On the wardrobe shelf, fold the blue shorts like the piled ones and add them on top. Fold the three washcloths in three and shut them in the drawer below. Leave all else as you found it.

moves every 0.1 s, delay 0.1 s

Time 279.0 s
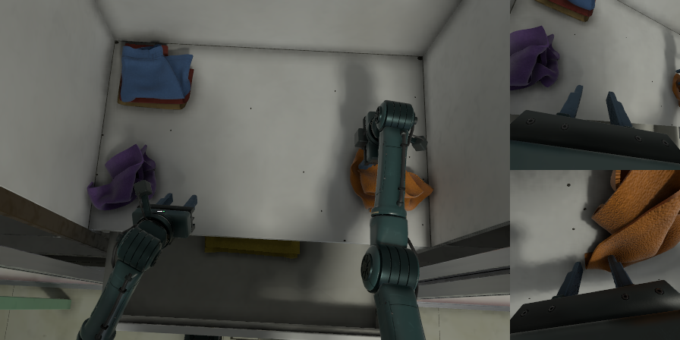C574 R572783338492600497496497400047e568723265 L469761305522577560598481490044e425755215

R500503497499500500493
R500503496
R500503496500500500493 L500500500
R499503495
R499503496500500500493
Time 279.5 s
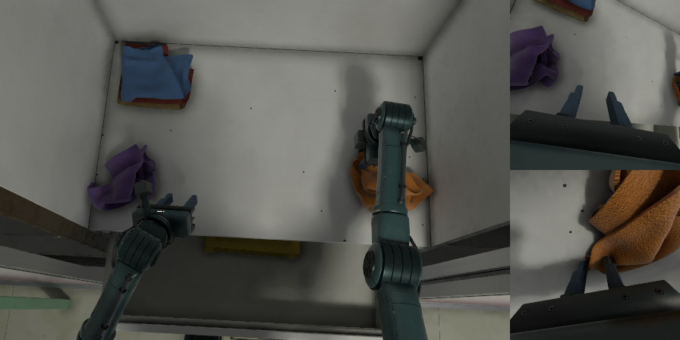C574 R573784337492600495496495400028e568723265 L469761305522577560598481490044e425755215

R499504495
R500503495500499500493
R500503495
R500504495500500500493
R499504495
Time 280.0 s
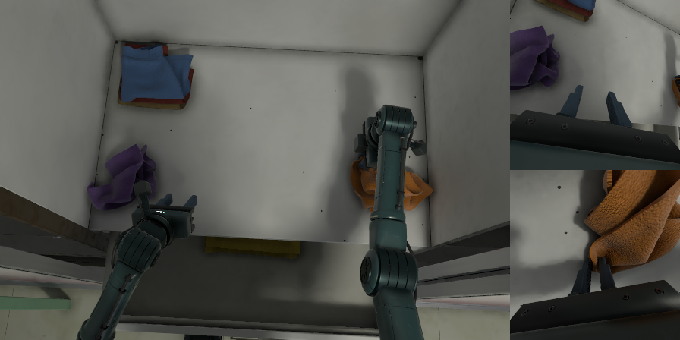C574 R573784335492600495497495400015e568726263 L469761305522577560598481490044e425755215

R499504495500500500495
R499504496500500500495
hold
hold
R500497498502500500500 L502498502498497496500
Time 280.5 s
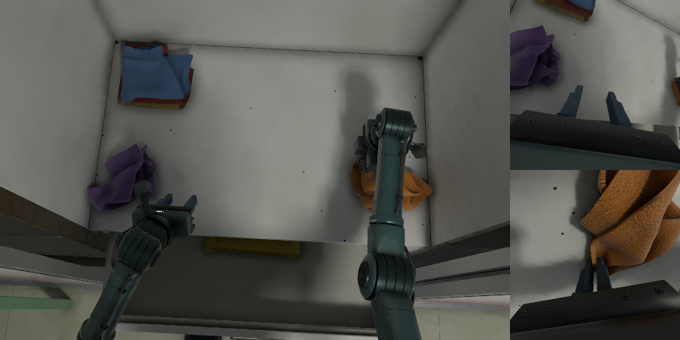C574 R573784334492600496496495400007e567729261 L469761305522577560598481490044e425755215

R500490497506500500500 L504496504496494491500
R499484497508500500500 L505494505495492489500
R498482499508500501500 L504494505496492489500
R498481500508500501500 L504494505496493489500
R499482500508500501500 L504495505496493489500
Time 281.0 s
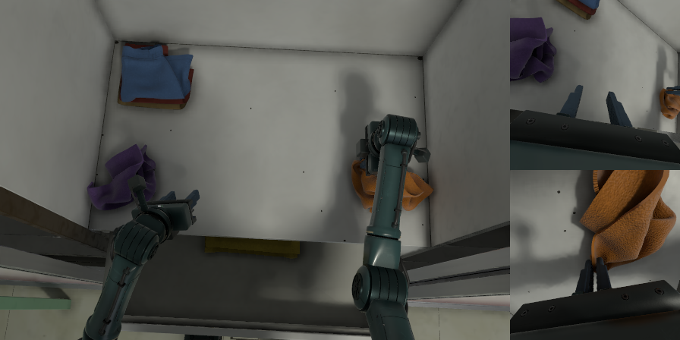C574 R572778333492600506496505400007e565735256 L471759307527577557594466501044e429756217

R498481500508500501500 L504495505495492489500
R498481500508500501500 L504495505495492489497
R498481501508500500500 L504495505496493489500
R498481501508500500500e500507493 L504495505496493489500
R497480501509499501500 L505495505495492489500
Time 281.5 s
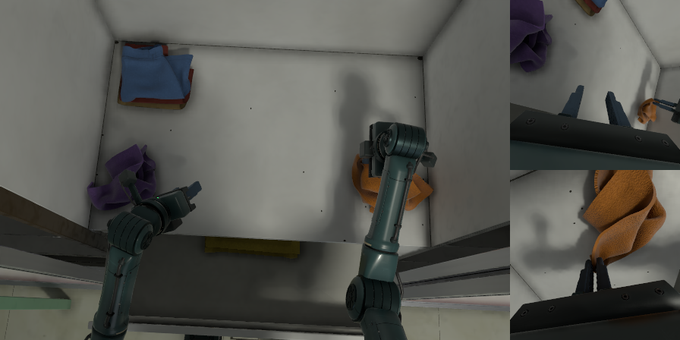C574 R571768333491598520496520402007e563740251 L473756309535576555584449516041e436757219

R497480501509499501500 L505496505495492489500
R496479502508499501500 L504496505496493489500
R495478502508500502500 L504496505496493489500
R494478502509500502500 L504496506496492489500
R494478503509499501500 L505496506496492489500
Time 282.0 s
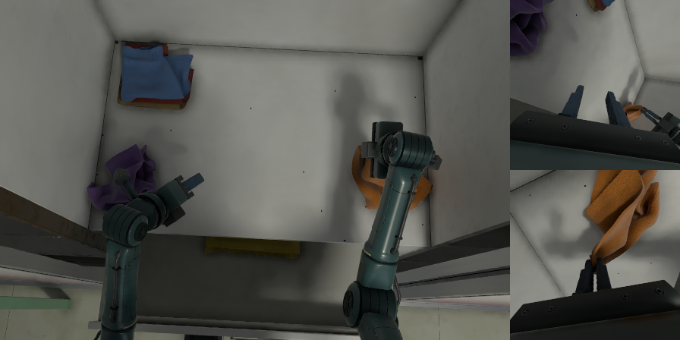C574 R569757333489593534497534406007e562742249 L475754312543572554569435532041e442758221

R493478503508499501500 L505496505495493489500
R492477504508499501500 L504497506495493489500
R491477504509499501500 L504497506493494489500
R491477504509499501500 L504497506490496488500
R491478504509499502500 L505497506488497488500
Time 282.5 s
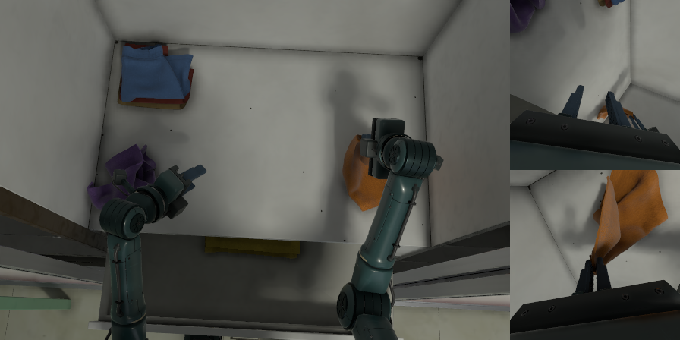C574 R565745334486586548497548413007e559742248 L477752315551568554549426546041e449758223

R491477504509499502500 L505497506489497488500
R491478504508499501500 L505497506489497489500
R490478504508499501500 L504498506488497489500
R490479504509499501500 L504498506488498488500
R490480504509499501500 L505497506489498488500
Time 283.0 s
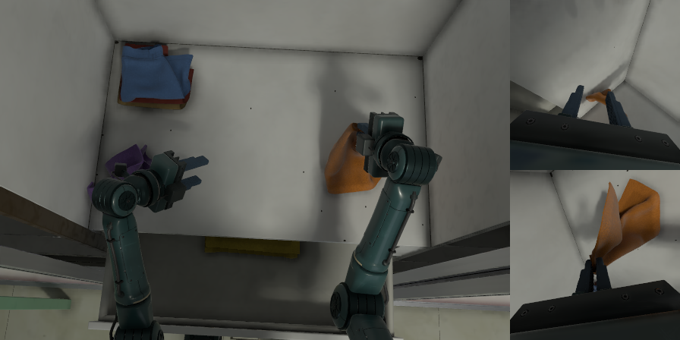C574 R561733336483578560497561421007e556741249 L480751318563565542530429564041e453755232

R491481504508499502500 L504497506489497488500
R491481504507498502500 L504498506489497489500
R491481504506498502500e500497503 L505498507489497488500
R490480504506498501500e506497504 L505498507488497488500
R490481505507498501500e510498503 L505498506488497488500
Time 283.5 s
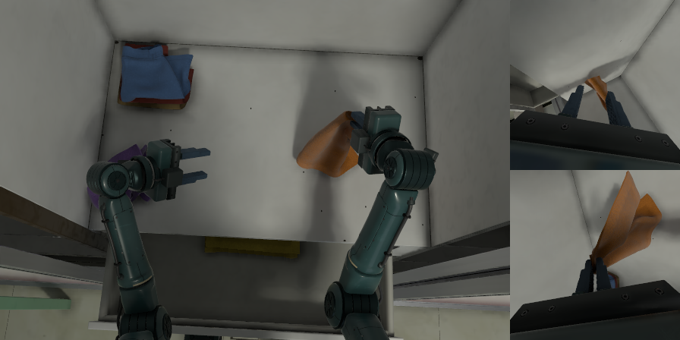C574 R556723338479569570498571429007e554740249 L482750322575557533512439578041e457752238

R490481505507498502500e506498503 L505498506489497489500
R489482504506497502500 L505498507489497489500e497496508
R488482504506497502500 L504498507489497488500e491498507
R488482505507497502500 L503498507488497488500e495497507
R488482505507498502500 L505498507488497488500e502495507
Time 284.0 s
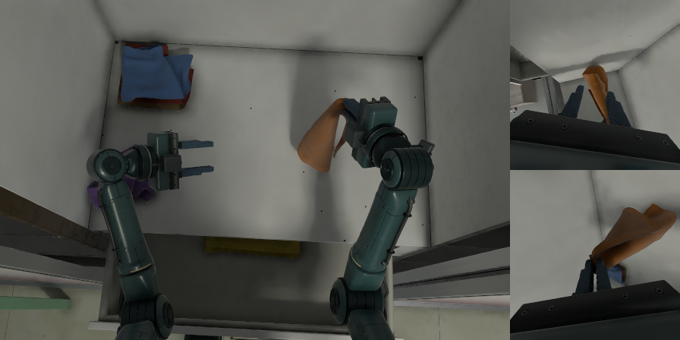C574 R550713340474560576498578437007e555739251 L485749325585546526497456590041e457749243

R488483505507498501500 L506499507489497488500
R488483505506498501500e502497503 L505499507489497488500
R487483505506498502500e509498504 L505499507489497489500
R488484505506498502500 L505498507489497489500
R487484505507497502500 L505499507488497488500
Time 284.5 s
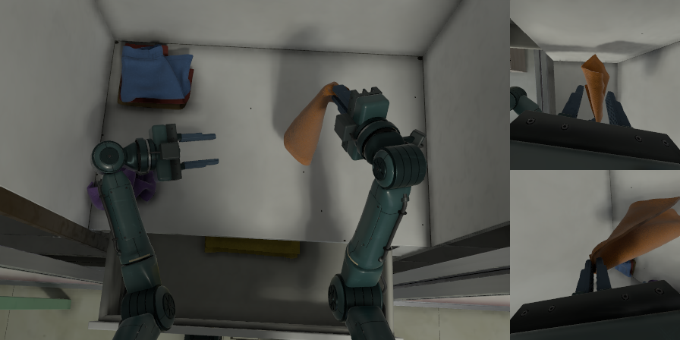C574 R543703342469551581498584446007e555737253 L487748329593531522485478596041e459746247

R487485505506497502500 L504500507489497489500
R492491503504499501500 L503500505493498493500
R497496501
R500499500501500500500
hold
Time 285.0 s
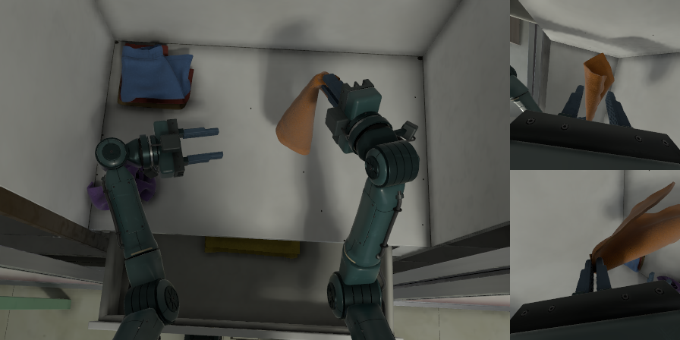C574 R538698344466543583498588453007e554736254 L489748332596520521479496598041e460745249

hold
hold
hold
hold
hold
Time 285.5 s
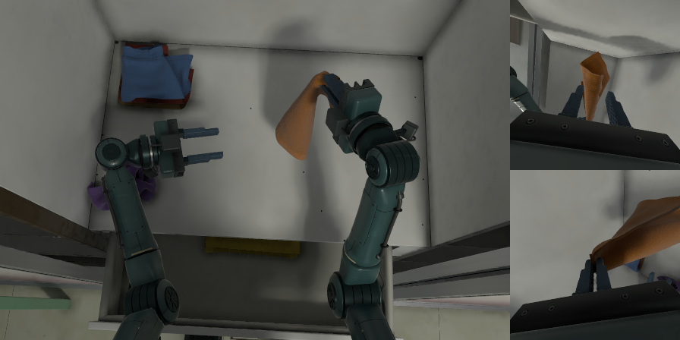C574 R539698344466543583498588453007e554736254 L489748332596520522479495598041e460745249

hold
hold
hold
hold
hold
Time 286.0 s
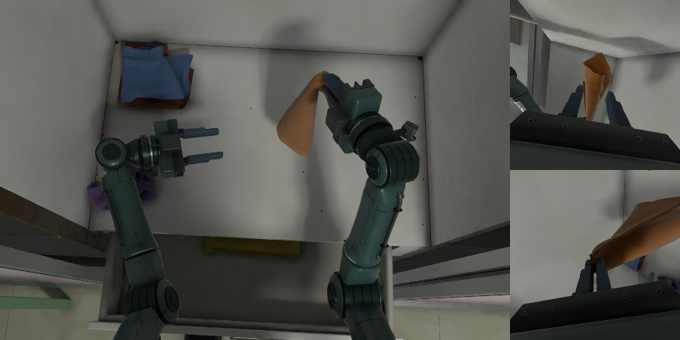C574 R539698344466543583498588453007e554736254 L489748332596520522479495598041e460745249

hold
hold
hold
hold
hold
